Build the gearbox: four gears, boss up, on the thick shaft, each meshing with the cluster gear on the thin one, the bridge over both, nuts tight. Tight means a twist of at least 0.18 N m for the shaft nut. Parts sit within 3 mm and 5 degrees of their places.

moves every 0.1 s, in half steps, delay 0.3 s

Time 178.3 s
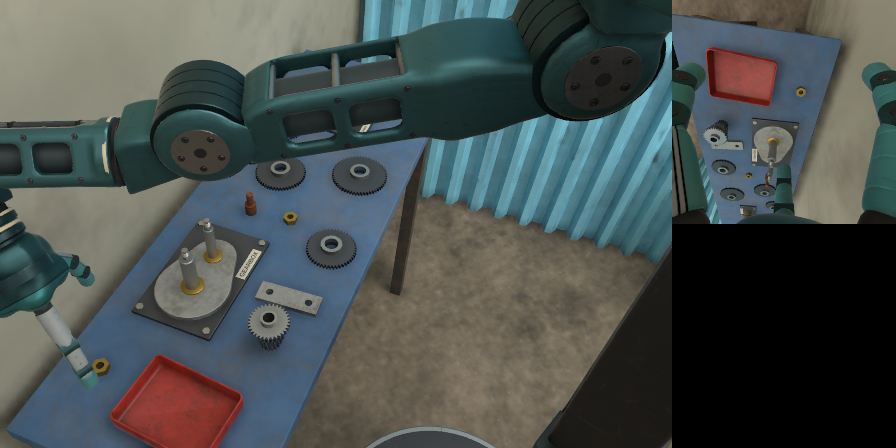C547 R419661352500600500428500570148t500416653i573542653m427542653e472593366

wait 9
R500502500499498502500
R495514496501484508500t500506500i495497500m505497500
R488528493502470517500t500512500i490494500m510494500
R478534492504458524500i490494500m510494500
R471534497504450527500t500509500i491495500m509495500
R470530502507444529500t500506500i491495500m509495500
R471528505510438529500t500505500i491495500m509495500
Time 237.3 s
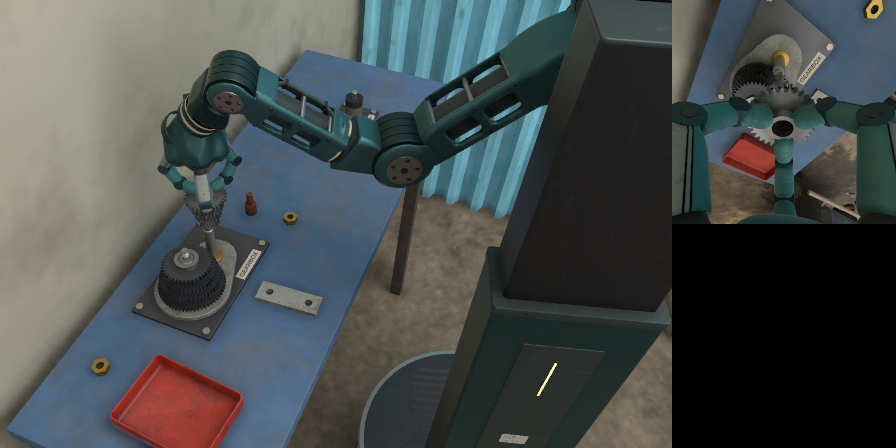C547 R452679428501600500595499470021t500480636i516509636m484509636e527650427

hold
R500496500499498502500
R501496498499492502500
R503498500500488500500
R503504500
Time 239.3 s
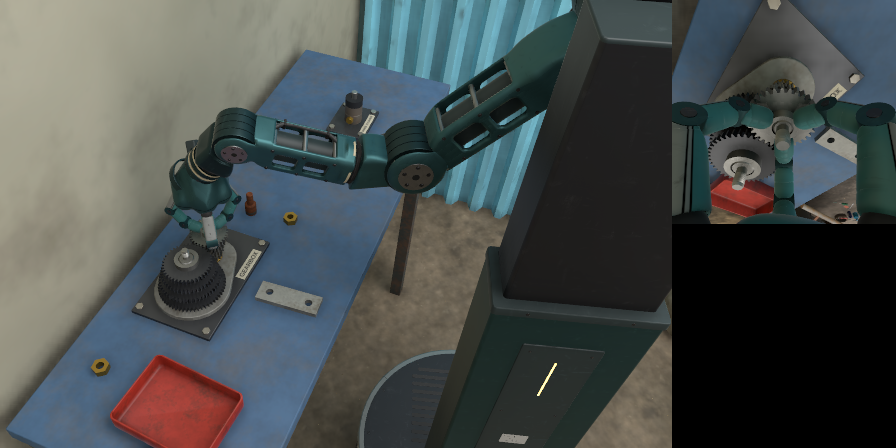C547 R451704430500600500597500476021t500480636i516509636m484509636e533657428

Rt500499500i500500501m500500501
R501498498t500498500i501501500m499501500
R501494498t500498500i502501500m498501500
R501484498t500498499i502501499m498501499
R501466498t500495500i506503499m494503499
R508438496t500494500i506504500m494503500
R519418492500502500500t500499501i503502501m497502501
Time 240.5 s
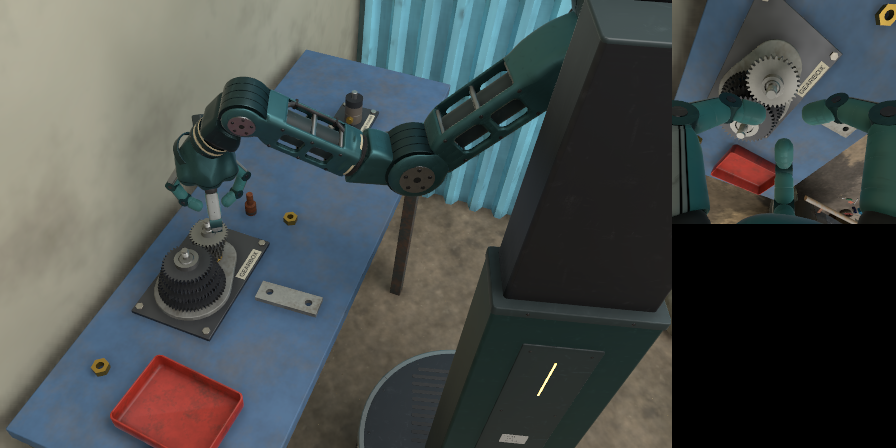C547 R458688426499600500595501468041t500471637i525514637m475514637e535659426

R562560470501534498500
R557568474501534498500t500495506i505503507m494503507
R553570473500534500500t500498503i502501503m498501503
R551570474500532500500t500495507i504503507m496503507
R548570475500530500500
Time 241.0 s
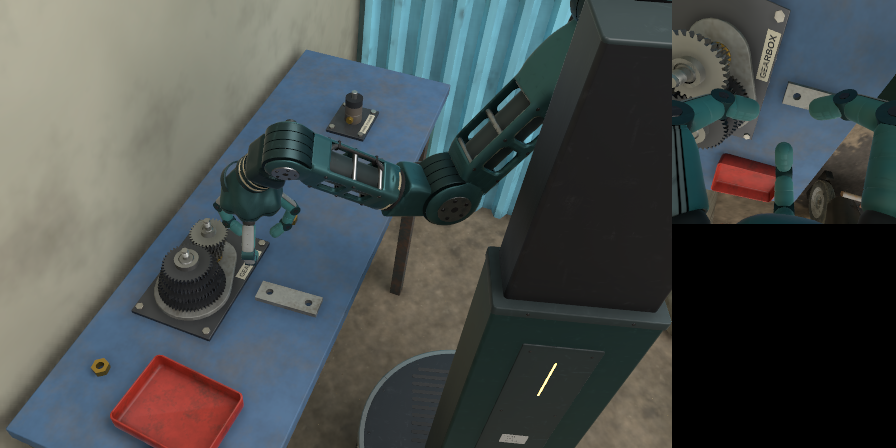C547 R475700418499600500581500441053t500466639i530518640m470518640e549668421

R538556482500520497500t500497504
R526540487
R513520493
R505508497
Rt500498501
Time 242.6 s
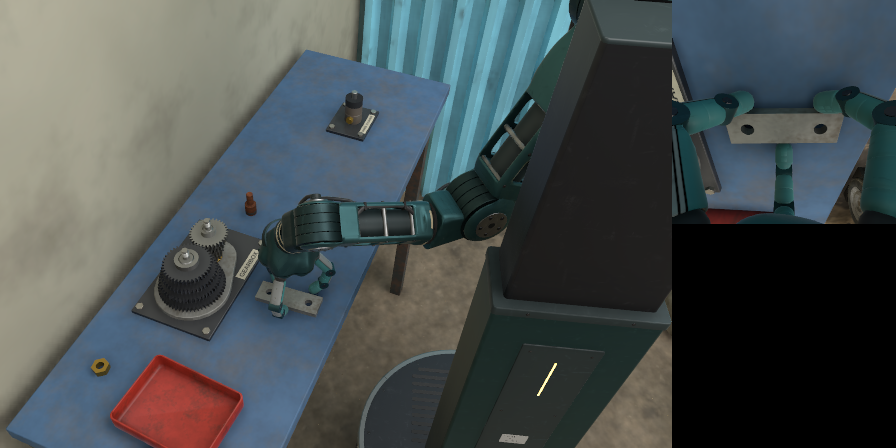C547 R487722412500600500567500425059t500462645i533519645m467519645e560673420

Rt500504501i496498501m505497500
Rt500508501i488493498m513493496
Rt500512500i481489493m518489493
Rt500511497i484491493m518490492
Rt500510494i486492490m519489489
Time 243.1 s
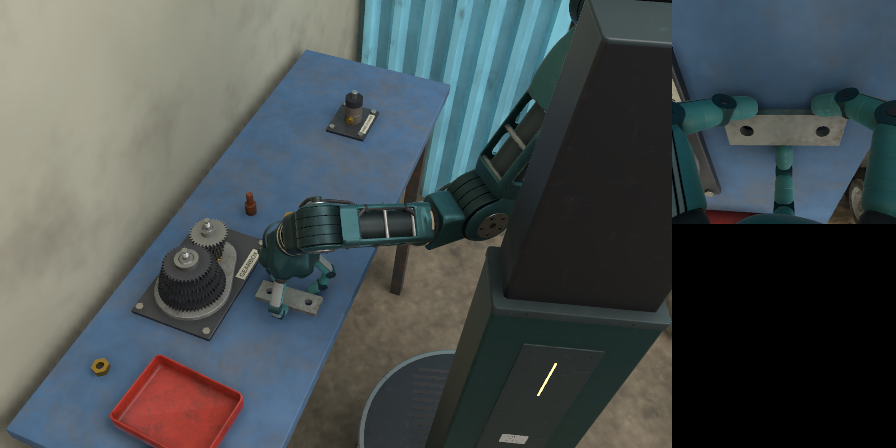C547 R487723412499600499566500425052t500466641i530517643m470518643e561674420

hold
Ri488493491
Rm519489490
hold
R500498500
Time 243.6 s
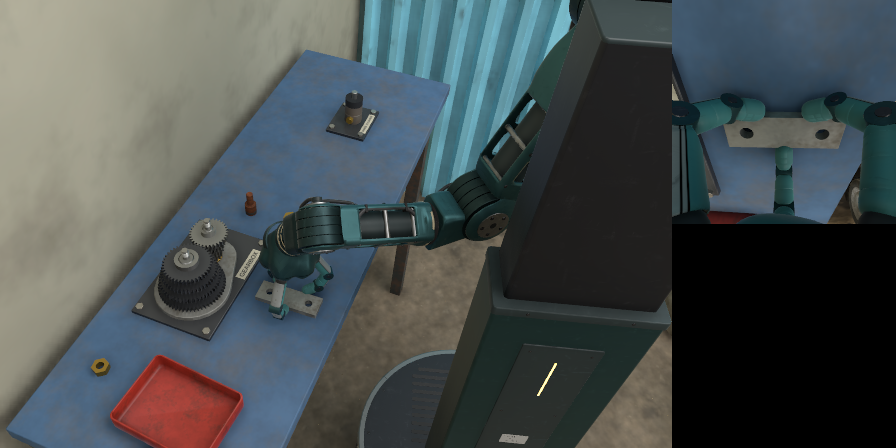C547 R487724412500600500566500425043t500472640i523513640m469518641e561674420

R502482504500506500500
R503462512500514500500
R509444540500526500500
R516440569500534500500
R523450590500540500500
R525462600501540498500
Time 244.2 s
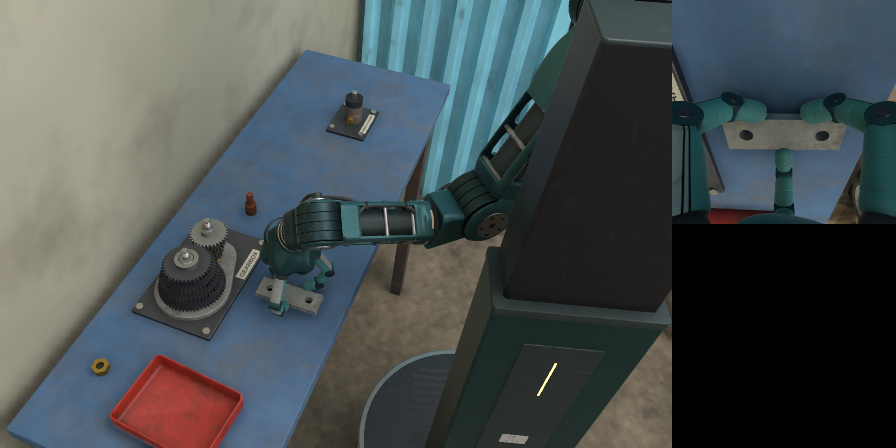C547 R487719414500600499562500421042t500474639i522513639m468518641e560674420

R527472604501540498500
R527476604501540498500
R527476604501540498500
R526476605501538498500
R526476605500538500500
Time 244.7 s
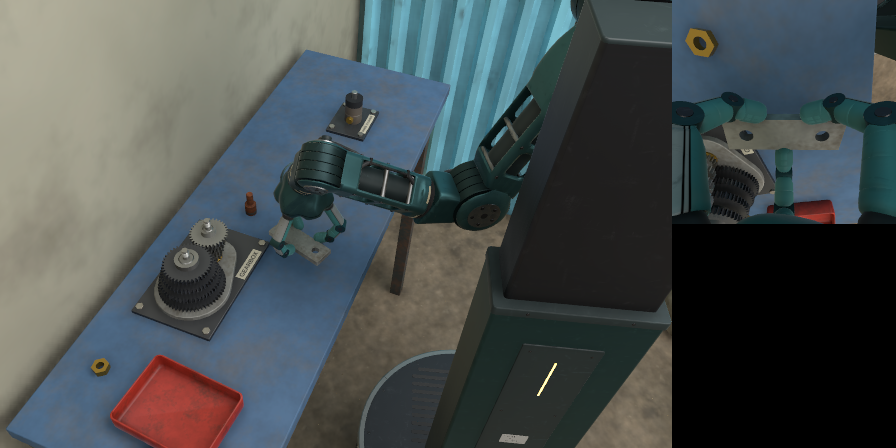C547 R493708438499600499531500405042t500474639i522512638m468518641e560674428

R527476604500540500500
R526476605503540500500
R526476605503538500500
R527476607501534498500
R527474607500532500500
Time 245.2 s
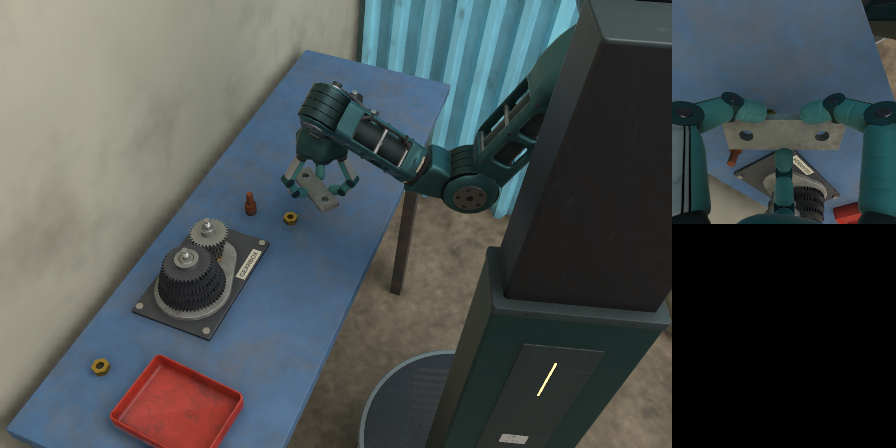C547 R500702464499600499496499400042t500474639i522512638m468518641e558673438

R528476609501530498500
R528476609503528500500
R527476607503530500500
R527474604500532500500
R527474607500536500500
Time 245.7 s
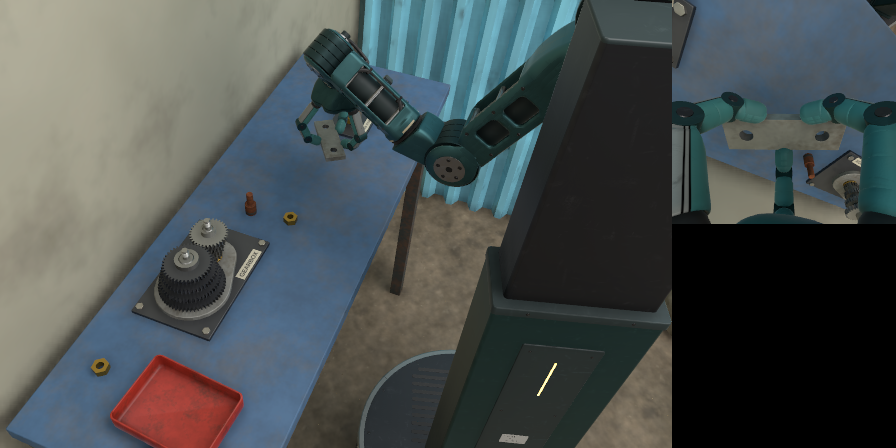C547 R507696492500600500467500405042t500474639i522512638m468518641e554668451

R527474607502538501500
R527476604503538500500
R525478597501538498500
R522480587501538498500
R520482575502538501500
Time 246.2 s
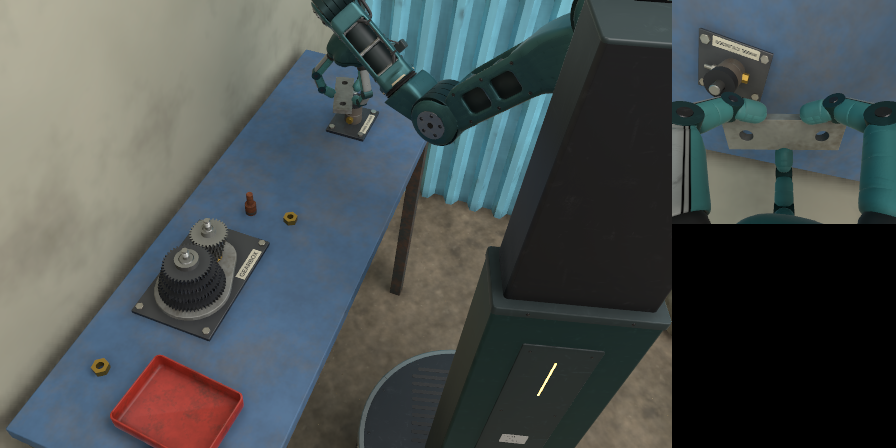C547 R514690519499600500440499420042t500474639i522512638m468518641e549658468

R515484561502532501500
R514486547502524501500
R507492526
R502496510500504500500
hold
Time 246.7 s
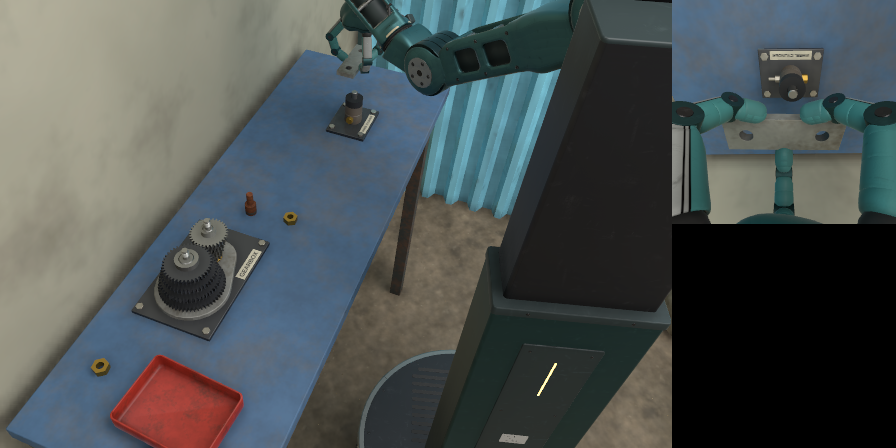C547 R519686539500600500418500442042t500474639i522512638m468518641e547646482

hold
R500500497503500500500
hold
B498500498
B492500494
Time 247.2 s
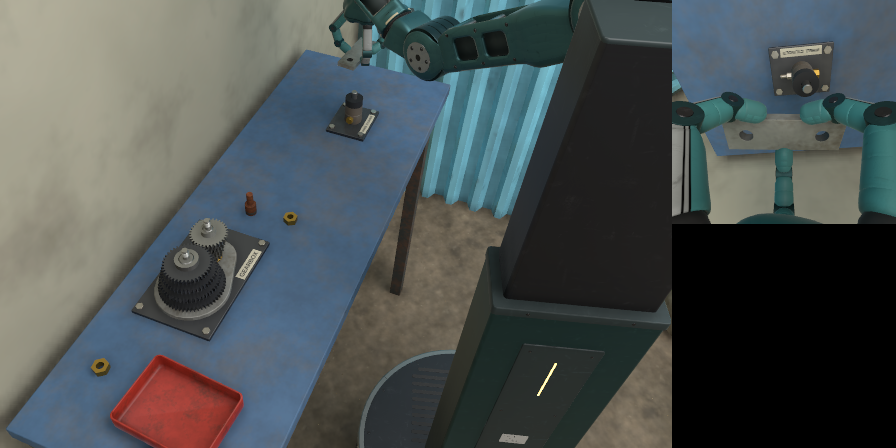C547 R520685541500600500416500445042t500474639i522512638m468518641e547644483

B482500488
B472500483
R501494493500500500500 B462500480
R501494493 B454500475
B447501469
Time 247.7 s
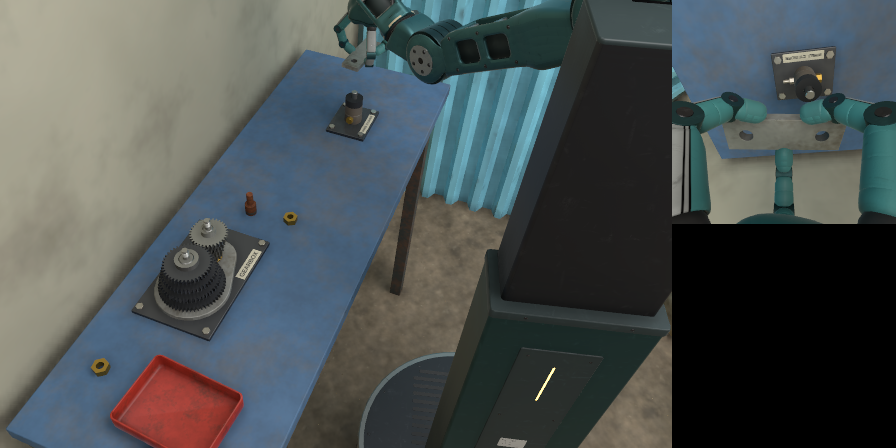C547 R524686540500600500414500449042t500474639i522512638m468518641e550645479

B441501463
B435501458
B430502454
R500498497 B428502450
B427502449
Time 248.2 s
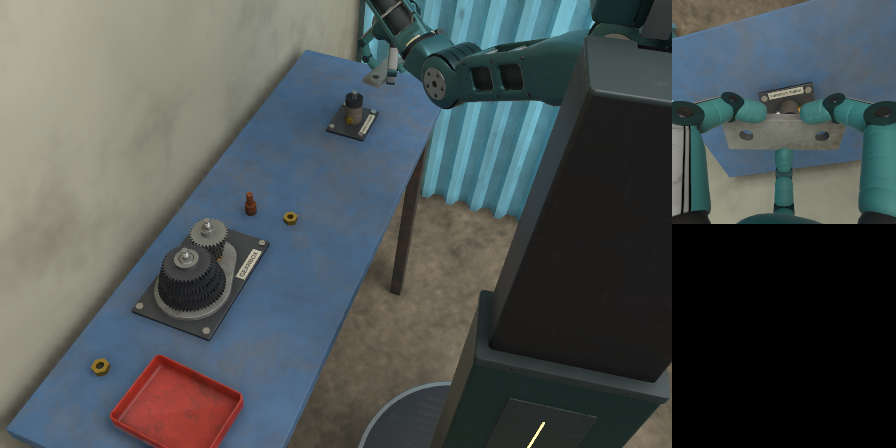C547 R536686521500600500409500459042t500474639i522512638m468518641e554645456

B427502448
B428503447
B431503449
B436502453
B441502458
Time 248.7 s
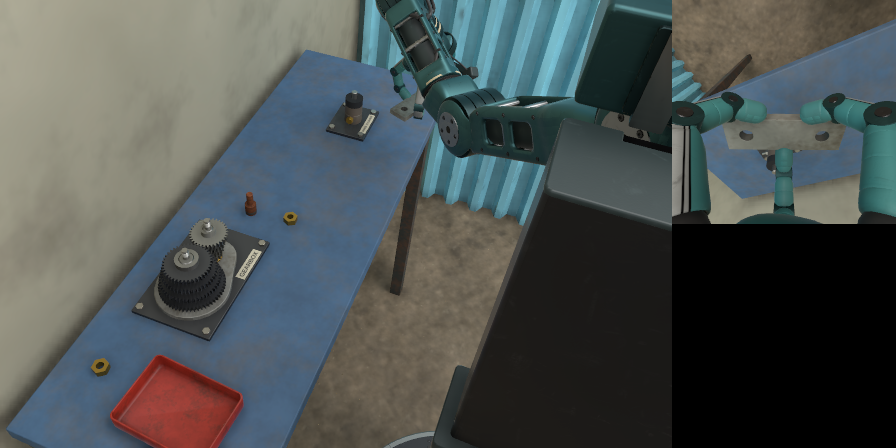C547 R549685492500600500403500476042t500474639i522512638m468518641e556645425

B447502461
B455501466
B464501474
B472500480
R502502504 B482500487
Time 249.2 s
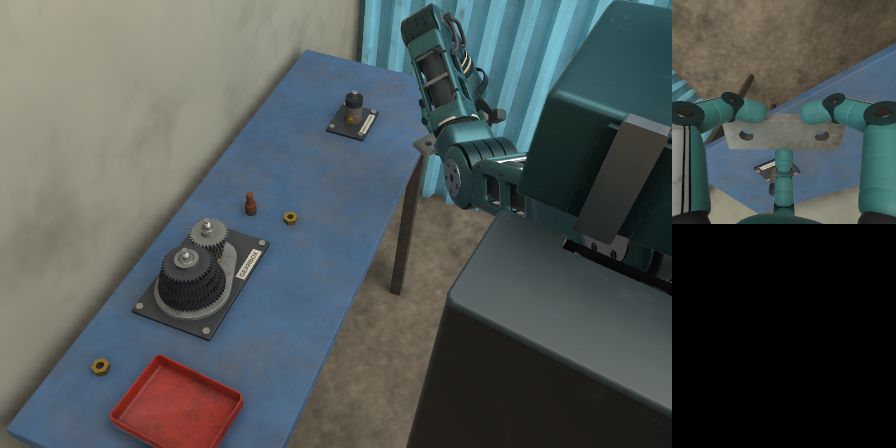C547 R558685467500600501400500492042t500474639i522512638m468518641e553645401

B492500494
R499500504 B499500502
B500500513
B500500526
R497500497 B500500539
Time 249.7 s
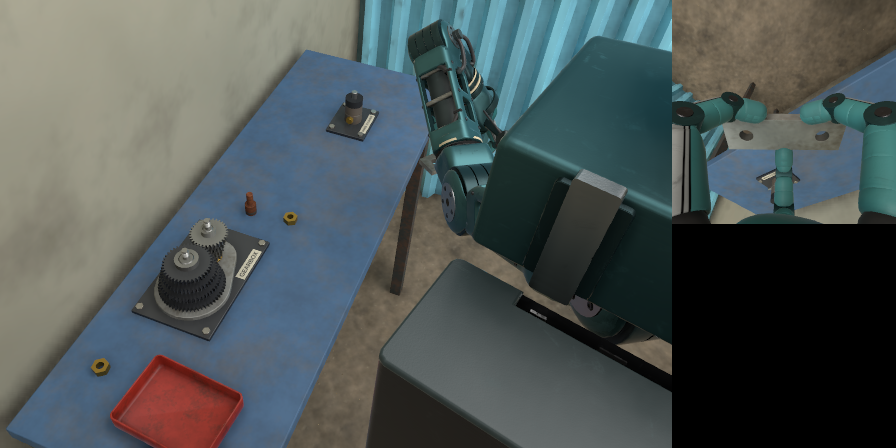C547 R558685458500600501400500496042t500474639i522512638m468518641e551645395

B500500551
R495498496 B500500560
B500500568
R499500502 B500500575
B500500580
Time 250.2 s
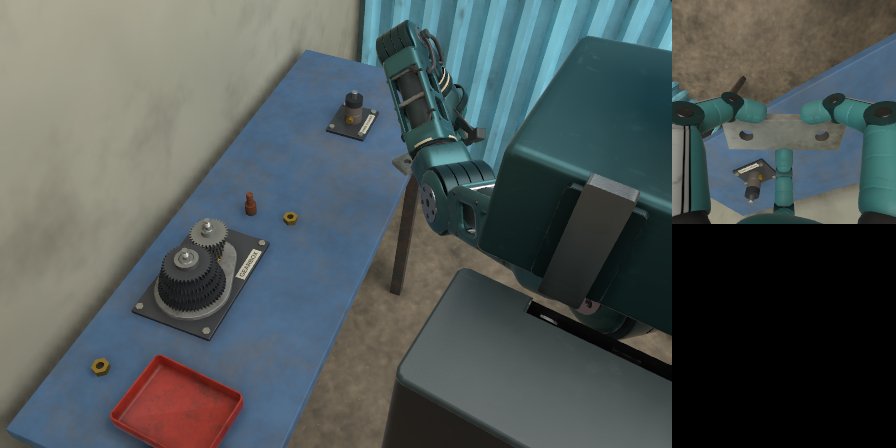C547 R540685458500600500401500484042t500474639i522512638m468518641e539645394

B500500582
B500500583
B500500583
B500500580
B500500575
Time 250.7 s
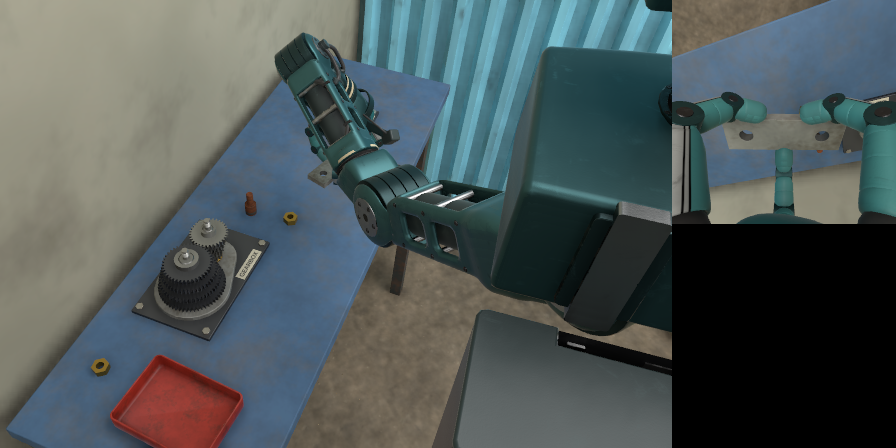C547 R500686450500600500409500458042t500474639i522512638m468518641e516644387

B500500569
B500500561
B500500551
R503498500 B499500540
B499500528
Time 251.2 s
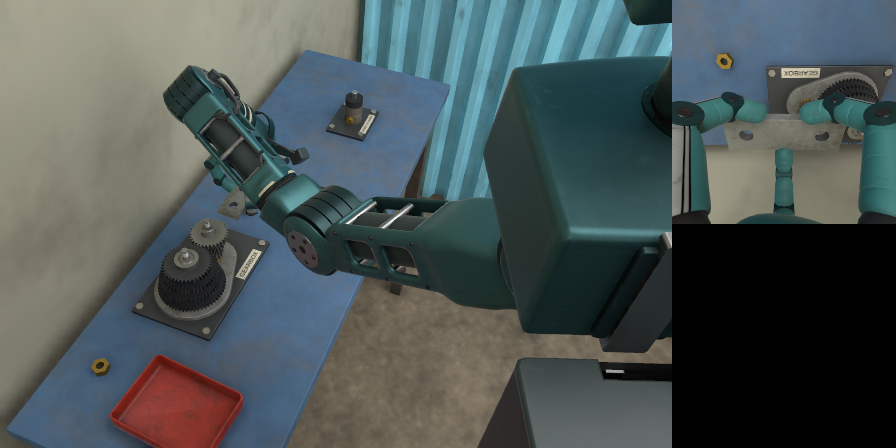C547 R464686431500600500424500435042t500474639i522512638m468518641e497644376

R503498503 B500500516
R503500503
hold
hold
hold
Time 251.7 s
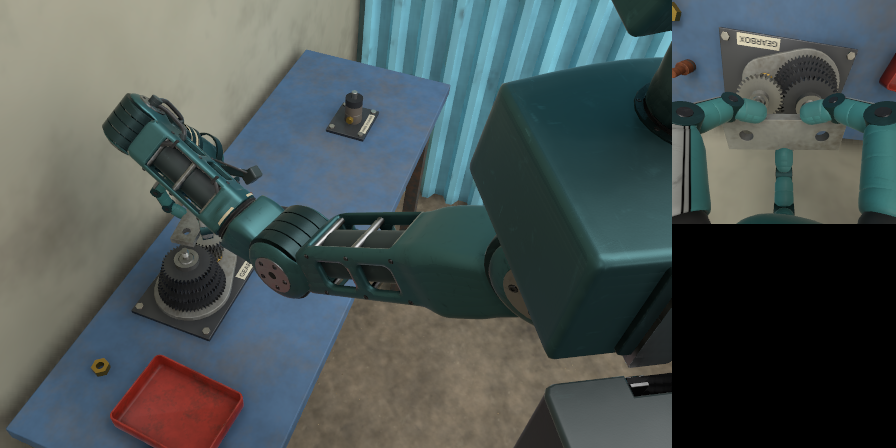C547 R452685420500600501432501427042t500474639i522512638m468518641e492644370

R501498498
hold
hold
hold
R500494500500494500500
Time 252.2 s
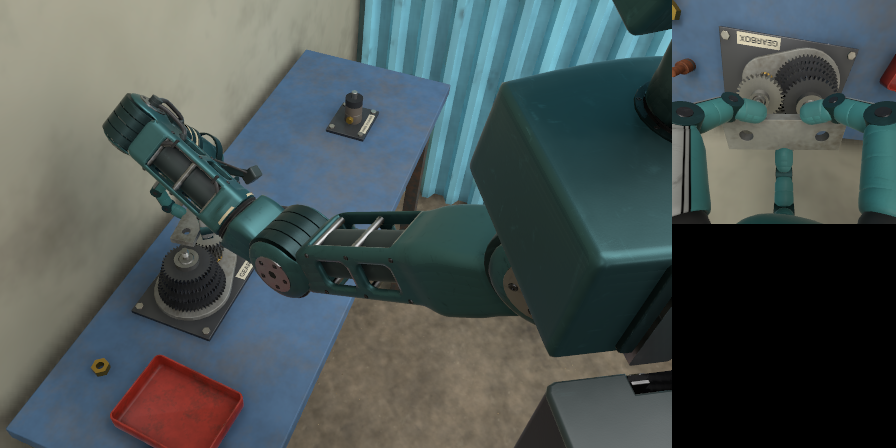C547 R452685421500600500432500427042t500474639i522512638m468518641e492645371

R500486500500490500500
R498484499500492500500
R498488499
R497498500500504500500
R497508500500508500500
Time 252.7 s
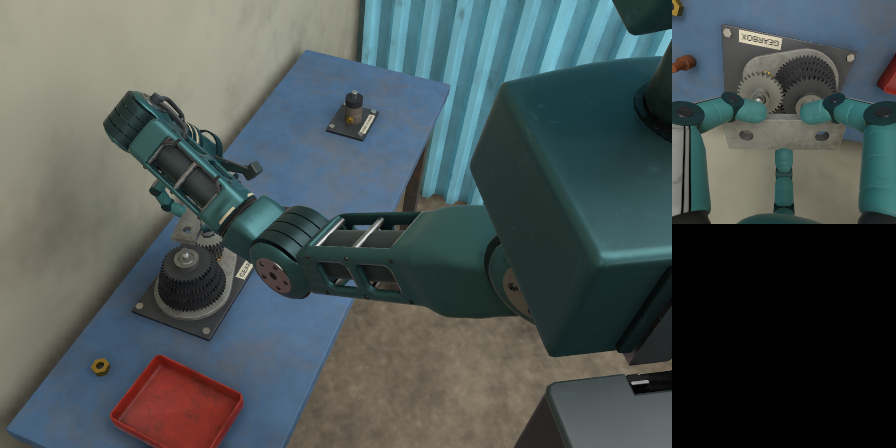C547 R452684421500600500435500424042t500474639i522512638m468518641e492645370

R497514500500510500500
R497514500500510500500
R497514500500510500500
R498514499500510500500
R498514499502510501500
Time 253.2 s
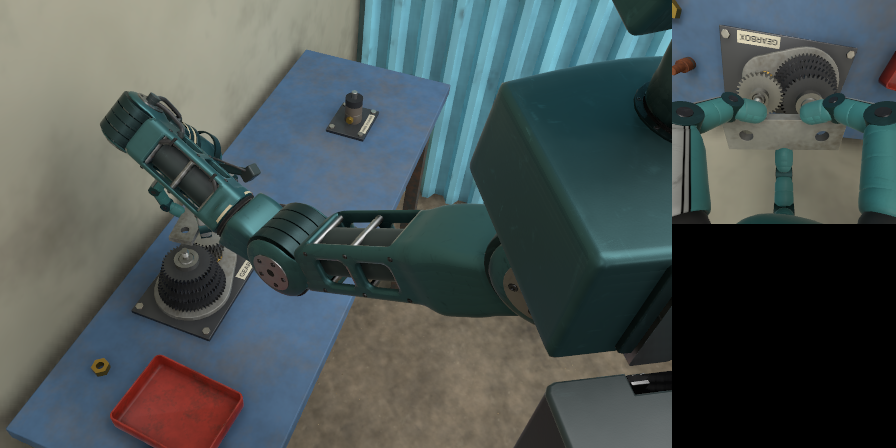C547 R451686421500600500430500428042t500474639i522512638m468518641e491643371

R497514500502508501500
R497516500500508500500
R497514500500508500500
R498518499500508500500
R498518499
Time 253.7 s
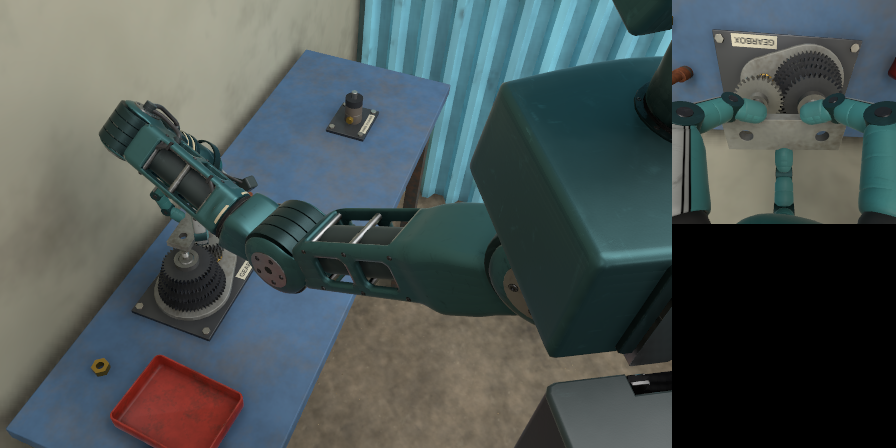C547 R451690421500600501425501434042t500474639i522512638m468518641e491642371

R500512500
R500504500
hold
hold
R500502500
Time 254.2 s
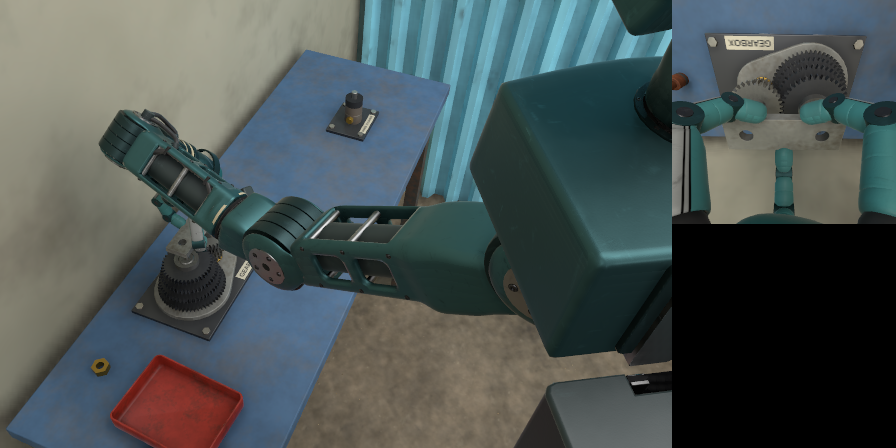C547 R450693421500600501423501437042t500474639i521512638m468518641e490642371

R501504498500502500500
R500512497
R500520497
R500530500
R500534500t500505498i491495495
R500524500
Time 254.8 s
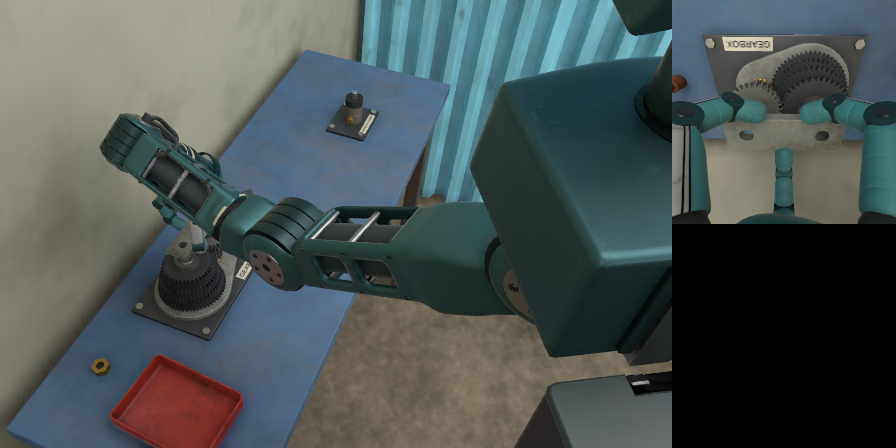C547 R450696420500600501422501437042t500474639i521512638m468518641e490642371

R500508500
hold
hold
hold
hold
R502502501
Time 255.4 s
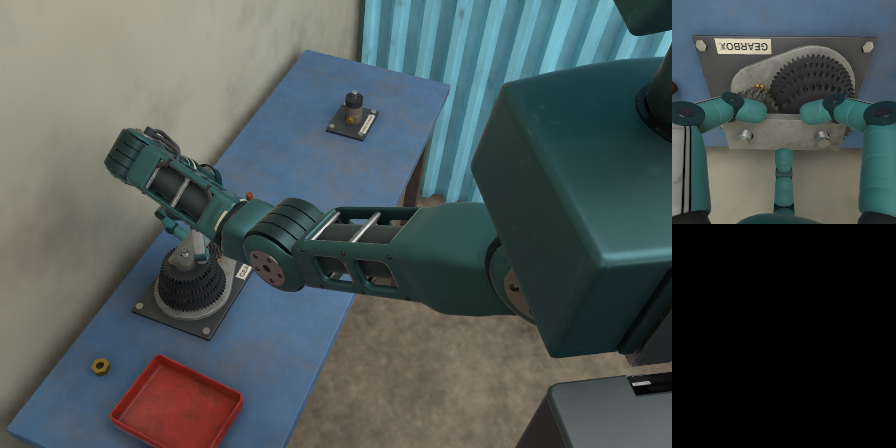C547 R450700421500600501422501437042t500474639i521512638m468518641e490642371

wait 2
Rt500502499i493496496m518489493
R501500498t500497503i500500502m511494499
R501498498t500491505i509505506m502499504
R501496498t500487506i512507507m498501504
R498484496t500485505i513508506m498501504
R495470491500498500500t500496500i504502497m503498495
R480458477500490500500t500499499i502501500m501500499
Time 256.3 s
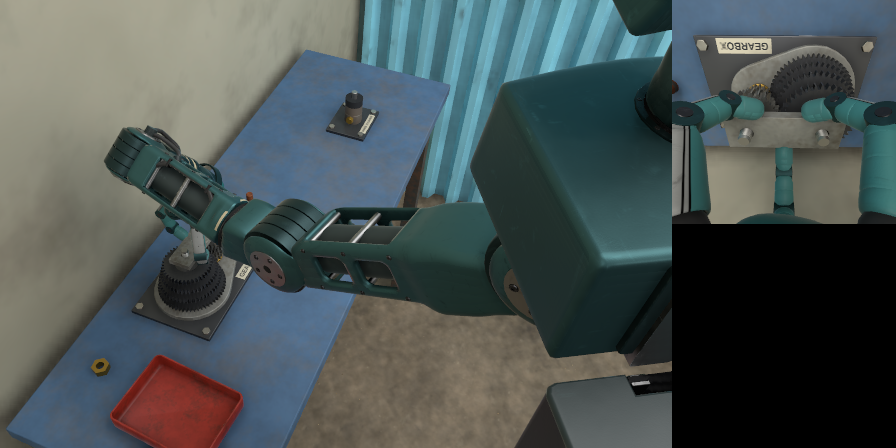C547 R450700420500600501422500437052t500466644i528516643m467519644e491642371

R470460461500480500500t500504496i498499497m501499497
R461472453500470500500t500502498
R460486450500464500500t500503496i498499497m501499497
R461496453500462500500t500504499i497498500m503498500
R461502453500462500500t500501498i498499497m502499497
